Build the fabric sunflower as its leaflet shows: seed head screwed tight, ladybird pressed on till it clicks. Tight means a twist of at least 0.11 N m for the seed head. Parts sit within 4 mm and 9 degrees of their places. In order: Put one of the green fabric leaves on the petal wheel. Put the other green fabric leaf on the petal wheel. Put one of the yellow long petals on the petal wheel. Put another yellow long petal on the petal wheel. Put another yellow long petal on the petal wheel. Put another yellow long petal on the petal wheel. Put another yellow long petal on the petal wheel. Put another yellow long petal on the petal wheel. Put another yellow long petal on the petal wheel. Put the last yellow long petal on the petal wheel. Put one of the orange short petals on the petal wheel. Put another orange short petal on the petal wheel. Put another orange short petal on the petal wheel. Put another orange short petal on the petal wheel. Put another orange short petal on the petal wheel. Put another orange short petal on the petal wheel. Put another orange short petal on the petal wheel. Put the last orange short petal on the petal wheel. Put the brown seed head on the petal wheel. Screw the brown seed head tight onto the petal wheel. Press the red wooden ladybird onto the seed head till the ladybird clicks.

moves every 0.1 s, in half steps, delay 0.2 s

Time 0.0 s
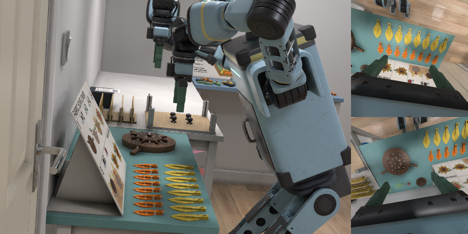C513 R490567736499600500508500400110e497548804 L510586652501600500508500400110e557510595

hold
R500492500 L500492500e504486506
R502474501499500502500e506474500 L500476500499500502500e514458515
R502458501e510458501 L502460501e518438521
R502452501e511454499 L502452501e517434518
R500460500e511458497 L500458500e511440516
R498476499e511470499 L498474499e502450513
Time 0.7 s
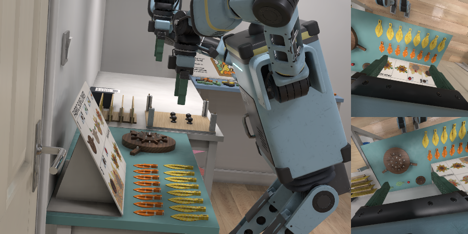C513 R491560736498600500508500400110e499542804 L510579652499600500508500400110e560502598

R496496499501500498500 L498494499501500498500e495474509
R497506501 L497504501501500498500
hold
hold
hold
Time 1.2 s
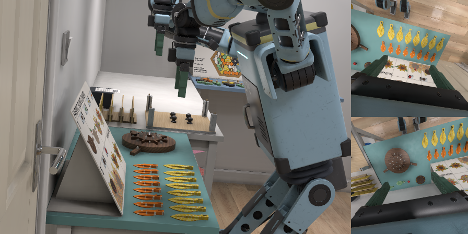C513 R490557736499600500508500400110e501537804 L509575652501600500508500400110e560492601

R501498498
B500497500
B501491500
B502484500
B502478500
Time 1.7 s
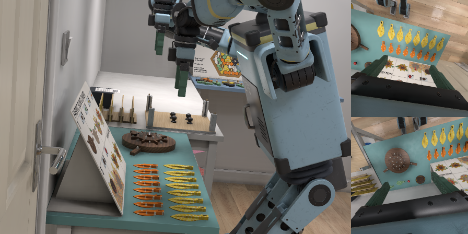C513 R490556736499600500508500400110e501536805 L510575653500600500508500400110e560492601

B503473500
B503470500
B503467500
B503467500
B504467500
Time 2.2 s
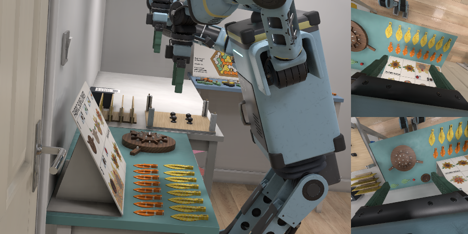C513 R487556752499600500508500400110e498536821 L507575668500600500508500400110e557492617

B503469500
B503473500
B502478500
L501500496 B502484500
B501490500
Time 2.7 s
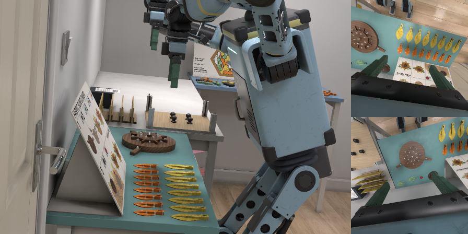C513 R485556767499600500508500400110e495536834 L504575684500600500508500400110e555492631

hold
hold
R499504497500502500460 L503504499500500500460 B500500500
R486524497500512500460e503494509 L508526507500502500460e485518489
R469550498500524500460e508484515 L515552518500504500460e467540479
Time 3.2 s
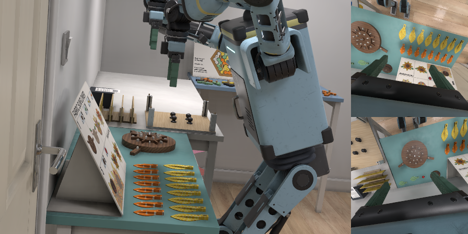C513 R484557770499600500507500400100e494536839 L504575687500600500508500400101e554492636

R451576494500544500460e508480513 L523584525500506500460e447560476
R438596490500564500460e501500504 L531608527500506500460e432568484
R434602491500574500471e492528493 L535618533502508501470e423580491
R435604493500580500500e488542485 L535618535501510503500e420588501
R435604493500582500500 L533618534499510502500e419586515
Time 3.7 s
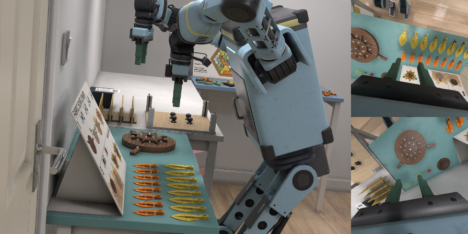C513 R470578768500600501461500408028e495537840 L511599694501600500502500400029e538508631

R435602491499582502500 L534618532502508501500e424580532
R436604489499578502500 L528612528502506501500
R434606489499572502500 L524602523502506501500
R434608491499558502500 L514576515e470584509
R435614491499542502500e496564450 L506552506
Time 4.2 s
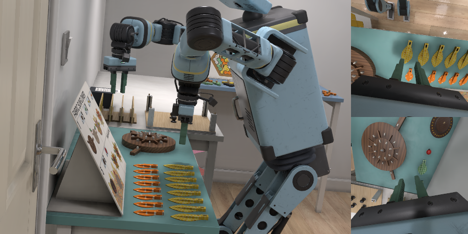C513 R452606766501600500409501458028e491550833 L519630702500600500495500400028e518530640

R444610490499522502500 L503526499
R456604492500508500500 L501510498
R470576494
R486554497
R496528499
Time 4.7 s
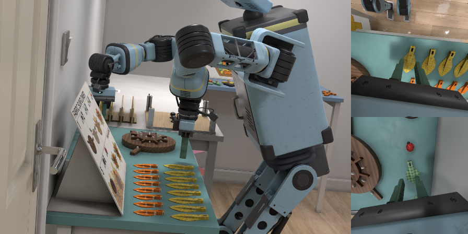C513 R439634764501600500402501478028e491565819 L520638703500600500494500400028e516539639

hold
hold
hold
hold
R500516494
R501532490
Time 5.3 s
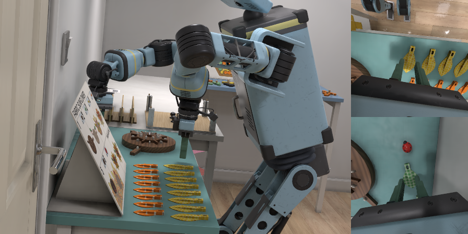C513 R438637764501600500403501478028e491567818 L520637703500600500494500400028e516539639

R503534492
R501524496
R500514500
hold
hold
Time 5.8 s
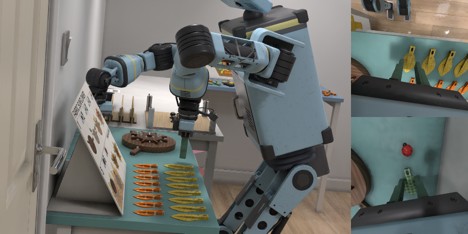C513 R438644762501600500403501478028e492571815 L520637703500600500494500400028e516539639

hold
R500500500500500500479
hold
hold
hold
R500484500
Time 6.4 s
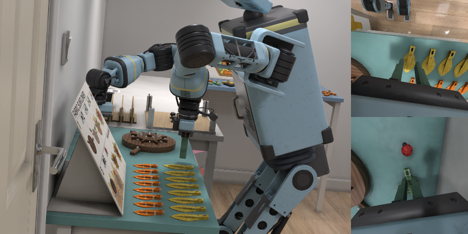C513 R438644762501600500403501478012e492571815 L520637703500600500494500400028e516539639

R500460500
R512434489
R534418467
R551428454500482500500
R556460451500450500500
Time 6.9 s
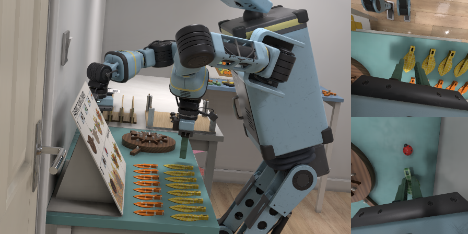C513 R440634761500600500403500478012e491564818 L520637703500600500494500400028e516539639

R551486456501426498500
R542496461501416498500 L499500502
R537498466500412500500
R536500468500410500500
R534500469501410498500
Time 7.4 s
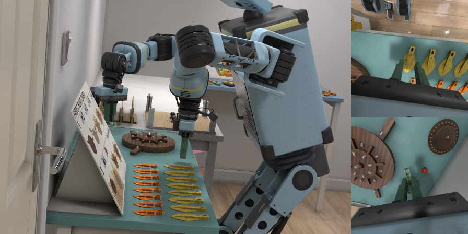C513 R454626749500600500431500428012e490561816 L520637703500600500494500400028e516539639

R531500470499410497500
R531500470498410499500
R533500471500410500500
R533500471500410500500
R533500471501410498500
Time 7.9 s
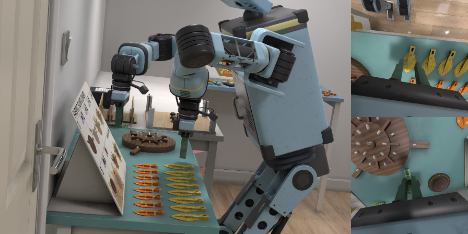C513 R463626740500600500510500401012e490561812 L520637703500600500494500400028e516539639

R535502470501410498500
R537504466500410500500
R539514465500418500500
R542526463500430500500
R535536470498452499500
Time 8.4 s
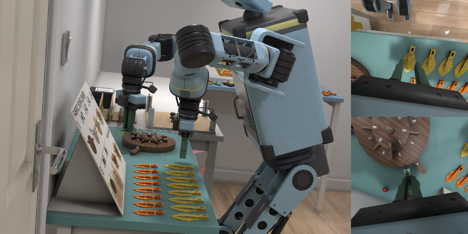C513 R473626732500600500582500442012e491561805 L520637703500600500494500400028e516539639

R518540483498478499500
R506530496
R500514500 L500500500
hold
R500500500
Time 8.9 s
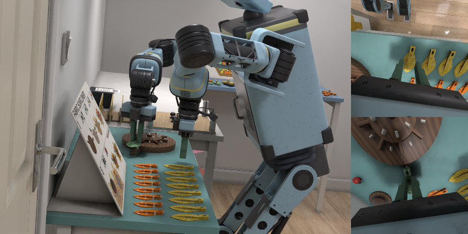C513 R479635727500600500595500469012e492565802 L520637703500600500494500400028e516539639

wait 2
R500502500
R500506500
R500510500
R500510500
R502510501500498500500
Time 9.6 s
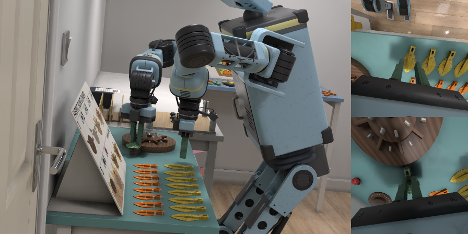C513 R479636727500600500595500468012e492566802 L520637703500600500494500400028e516539639

R502512501
R500512500
R500510500
R500510500
R501514498
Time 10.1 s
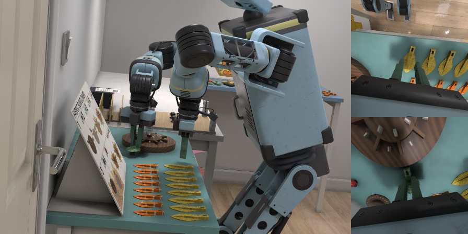C513 R479639727500600500595500469012e492567801 L520637703500600500494500400028e516539639

R501516498
hold
R501504498
hold
R501504498500500500500
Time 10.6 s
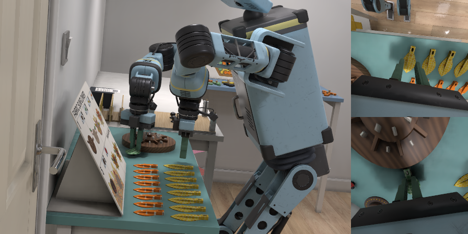C513 R479641727500600500595500469012e493569801 L520637703500600500494500400028e516539639

R500500500
hold
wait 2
R500500500500500500516
hold
hold
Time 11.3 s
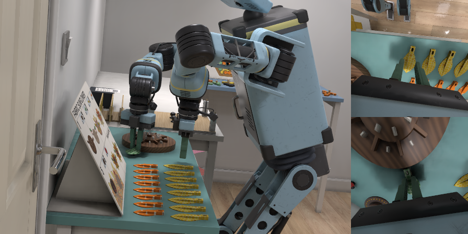C513 R479641727500600500595500469019e493568801 L520637703500600500494500400028e516539639

hold
hold
R498486499500502500500
R498462499500508500500
R489446515500530500500
R473444542500562500500
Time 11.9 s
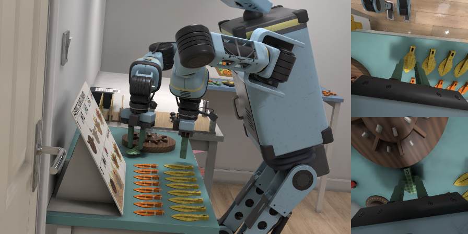C513 R479639727500600500595500468028e492568801 L520637703500600500494500400028e516539639

R461460559500584500500
R460478563500592500500
R461492561501592498500
R462498557500592500500
R465502556502592501500
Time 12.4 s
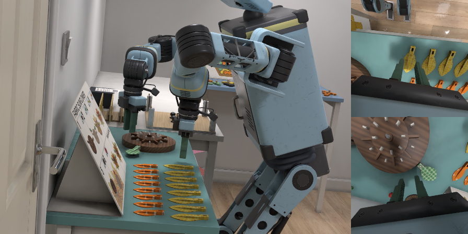C513 R469628741500600500546500411028e490562815 L520637703500600500494500400028e516539639

R465500556502590501500
R463500555500590500500
R463500555500592500500
R465502556500592500500
R464502558500592500500
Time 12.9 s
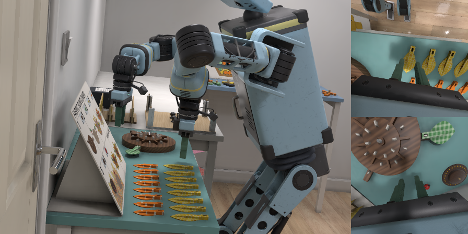C513 R460628755500600500470500405028e491563824 L520637703500600500494500400028e516539639

R461500561500592500500
R455498565502590501500
R450500574502580501500
R444502587500564500500
R443512589500540500500
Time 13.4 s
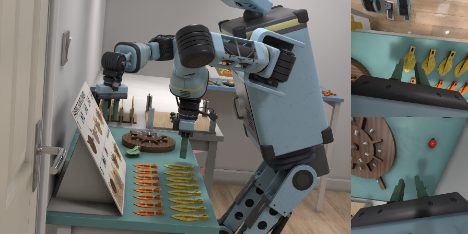C513 R447628774500600500405501467028e493564835 L520637703500600500494500400028e516539639

R444528585500516500500
R461540561
R482544530501500503500
R496532507
R500514500
